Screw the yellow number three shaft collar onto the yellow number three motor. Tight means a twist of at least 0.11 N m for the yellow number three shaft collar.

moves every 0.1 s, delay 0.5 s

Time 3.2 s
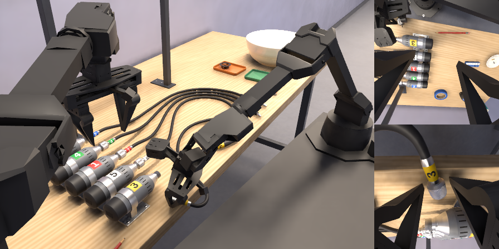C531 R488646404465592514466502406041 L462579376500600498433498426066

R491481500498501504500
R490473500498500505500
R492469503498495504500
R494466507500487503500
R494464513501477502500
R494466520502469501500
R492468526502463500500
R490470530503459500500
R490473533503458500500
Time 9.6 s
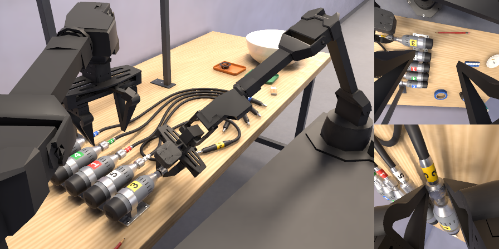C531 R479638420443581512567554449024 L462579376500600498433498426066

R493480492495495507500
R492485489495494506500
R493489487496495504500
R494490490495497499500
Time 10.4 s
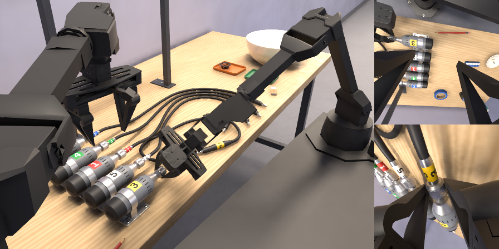C531 R478638419437577510565560453024 L462579376500600498433498426066

R496491496472504467500
R497491497469504464500
R497490497468504462500
R498489499470503464500
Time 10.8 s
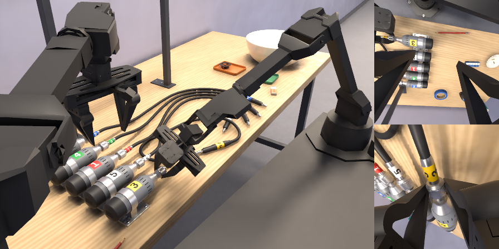C531 R479638419446584504572549452024 L462579376500600498433498426066

R497489500473503468500
R497488501478502475500
R497488501483502481500
hold
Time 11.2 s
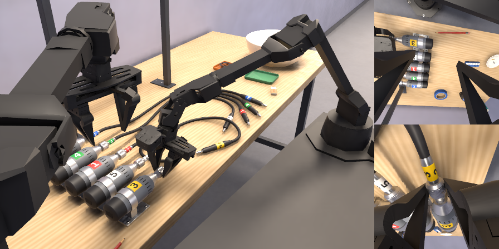C531 R480639419480596481582505442024 L462579376500600498433498426066

R496489503494501495500
R495489503
hold
R495489503499501502500
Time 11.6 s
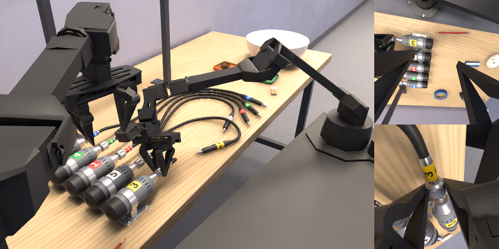C531 R480639418514588456574460445024 L462579376500600498433498426066

hold
hold
R495483501503500509512
R494479500507499516500
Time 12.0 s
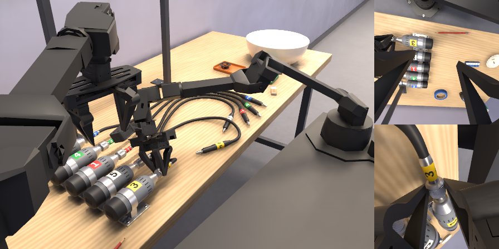C531 R481639418522584450570451448024 L462579376500600498433498426066

R493474499515498527500
R492470496522498538500
R492473495530498548500
R493477496535499554500
R494477495532498551500
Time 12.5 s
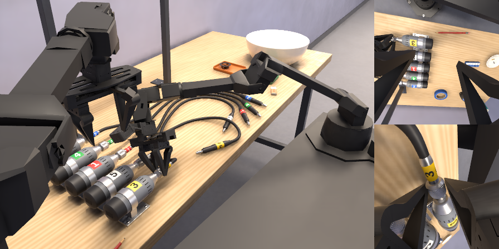C531 R481639418522584450570451447036 L462579376500600498433498426066

R494477494527496544500
R494476495522495538500
R494481498521496533500
R495486498520495529500
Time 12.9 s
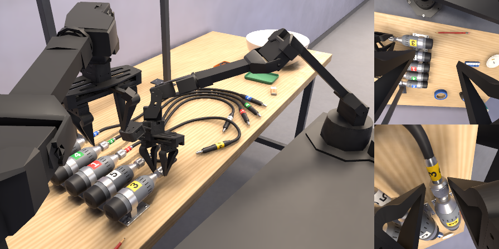C531 R479639419495595470579486441036 L462579376500600498433498426066

R497491497521494527500
R497490496523494528500
R497490496524495530500
R497491495523495529500
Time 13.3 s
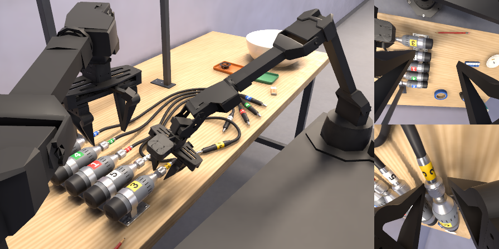C531 R479638419452587502572541444036 L462579376500600498433498426066

R497488493519495525491
R494482494508497514500
R492476497497499501469
R492478499487500488500
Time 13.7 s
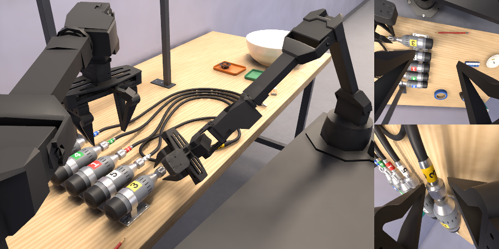C531 R479638420429568519556570456036 L462579376500600498433498426066

R492478499481500480500
R492478499477500478500
R491477499476501478500
R492480500476502479500
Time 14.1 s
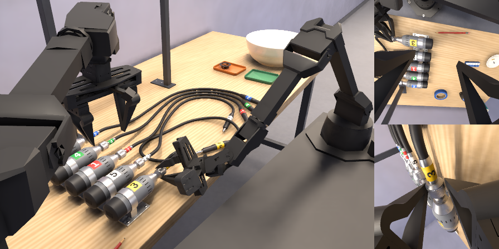C531 R478636419414543528536589474027 L462579376500600498433498426066

R493484500476503478500
R494489500477504477500
R495492501475505471500
R495493501469506463500
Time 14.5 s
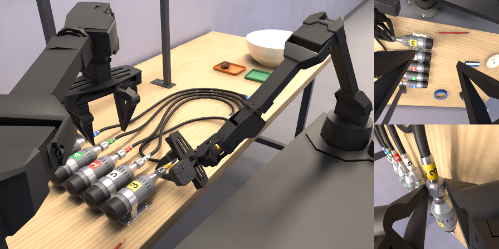C531 R478637419428567519558573463024 L462579376500600498433498426066

R496492500464505456500
R497491499463505455500
R497490499466504460500
R497489500474503470500
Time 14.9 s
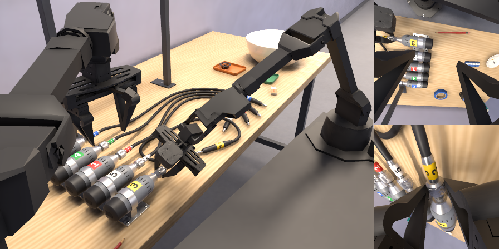C531 R479638419447585505573548452024 L462579376500600498433498426066

R497488500483501482504
R496484499494500497500
R495481498503499511512
R494481499513499525500
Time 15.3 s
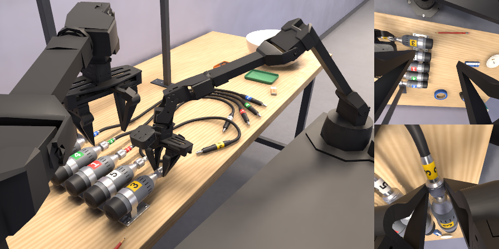C531 R480638418490597477581494442024 L462579376500600498433498426066

R493476497522498537500
R492474494530498548500
R493476494533498552500
R494476494530497549500
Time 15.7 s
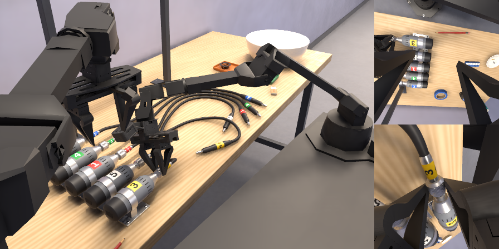C531 R480638418516589457573460445024 L462579376500600498433498426066

R494476494525496543500
R494477496521495537500
R495483498520495532500
R497489499521494528500
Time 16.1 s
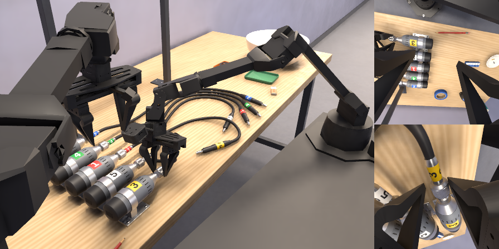C531 R479639420490597476580493440036 L462579376500600498433498426066

R498491498522494528500
R497490496523494529500
R497491495523495529500
R497491493521495527500
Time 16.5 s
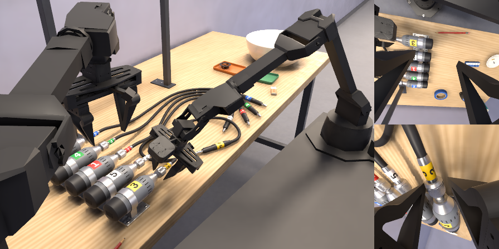C531 R479638419449586506570546445036 L462579376500600498433498426066

R495486494514496520491
R492478496503497508500
R491475500492499495469
R492478501484500484500
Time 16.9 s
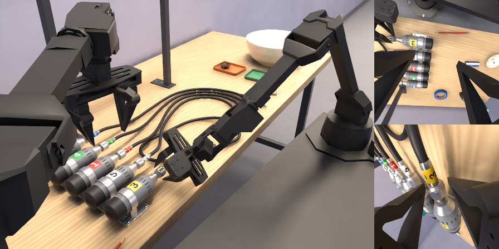C531 R479638420426564521553574458036 L462579376500600498433498426066

R492478500479501479500
R492477500477501479500
R492477500476502480500
R492481501477503479500
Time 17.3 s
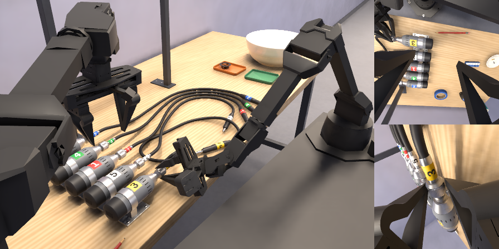C531 R478637419414543528536589474027 L462579376500600498433498426066

R493485501477504478500
R494490501477504475500
R495492502473505469500
R496492501467505460500
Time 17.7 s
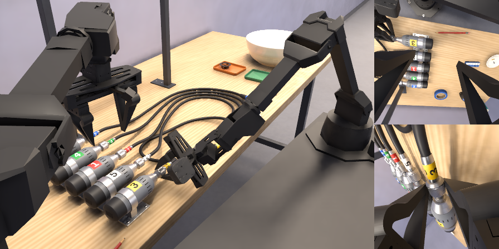C531 R478637419428566519557573463024 L462579376500600498433498426066

R497491500463505456500
R497490500463505456500
R497489500469504463500
R497489501476502473500
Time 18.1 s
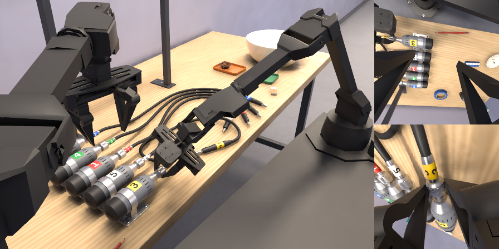C531 R479638419449586504574546451024 L462579376500600498433498426066

R497489501484501483500
R496489502491501492500
R496489502
hold
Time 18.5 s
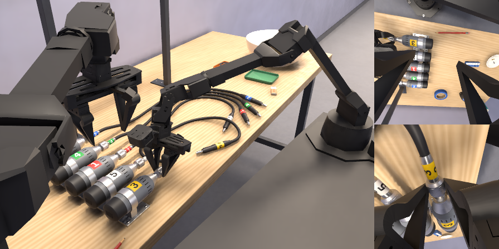C531 R480638418494596474581489442024 L462579376500600498433498426066

hold
R496484501503500508512
R496481499507499514500
R495480499515499525500
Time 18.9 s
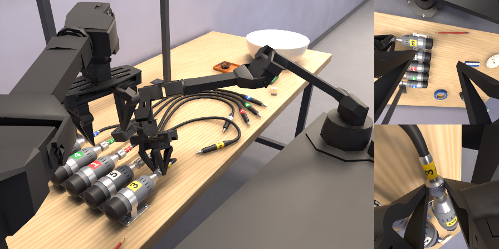C531 R480638418518587455572457446024 L462579376500600498433498426066

R493475496521498536500
R492474494528498547500
R492476495533498553500
R493476495531498551500
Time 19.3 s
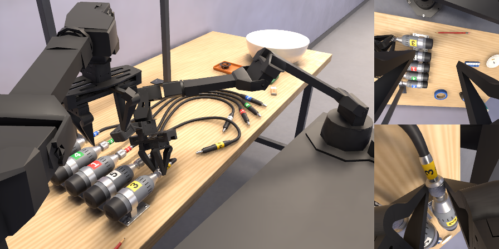C531 R480638418519587454572456446026 L462579376500600498433498426066

R494476494526496544500
R495476494522495537500
R495481497521495532500
R497488498521495529500
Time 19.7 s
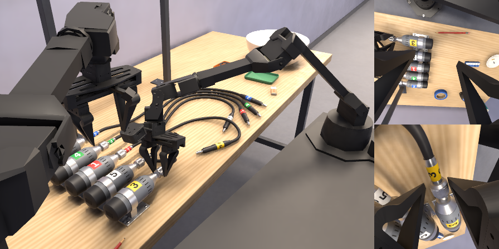C531 R479639419493596474579490440036 L462579376500600498433498426066

R497492498522494528500
R497491496523494529500
R497492495523494529500
R497491494522494528500
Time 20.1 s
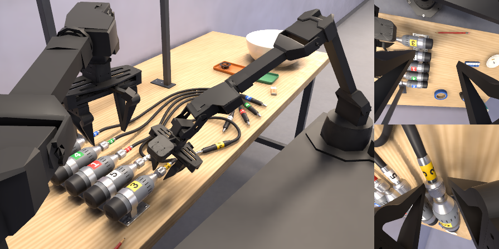C531 R479638419447584507569548446036 L462579376500600498433498426066

R496487494516495522491
R493480496505497511500
R492476498494499498473
R493478499486500486500
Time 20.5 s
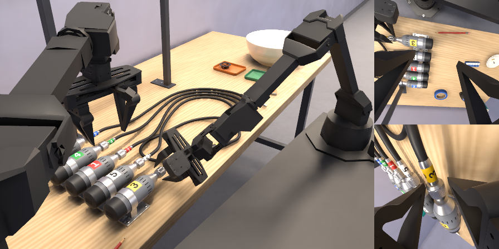C531 R479638420428566521554573457036 L462579376500600498433498426066

R492477499480500479500
R492477499477501478500
R491477499476501479500
R492480500476503478500
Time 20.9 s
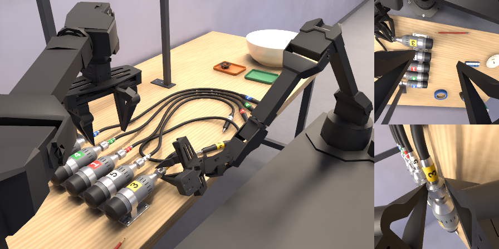C531 R478636419414543528536590474027 L462579376500600498433498426066

R493485500476504477500
R494490501476504475500
R494492501472505469500
R495492500467505460500
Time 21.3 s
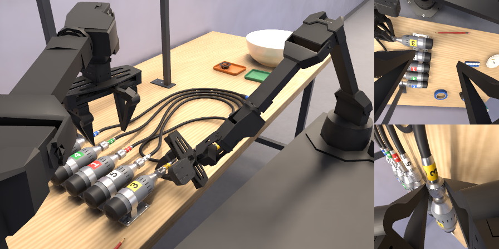C531 R478637419427565520556575464024 L462579376500600498433498426066

R496491499463505455500
R497490499463505456500
R497489499468504463500
R496488500476503473500
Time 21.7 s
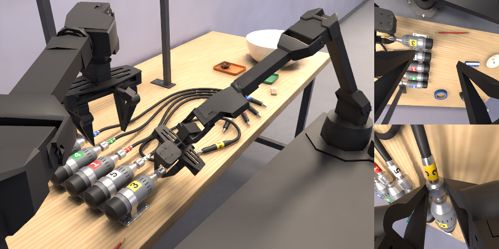C531 R479638419453588503576542450024 L462579376500600498433498426066

R496486500486501487504
R495482499496500501500
R494480498507499516512
R493480499516499529500
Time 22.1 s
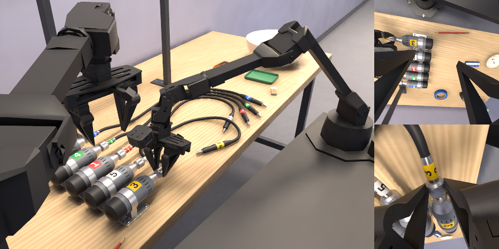C531 R480638418494596474581489442024 L462579376500600498433498426066

R492475496524498541500
R493475495531498550500
R494476495532498552500
R494476495528497547500
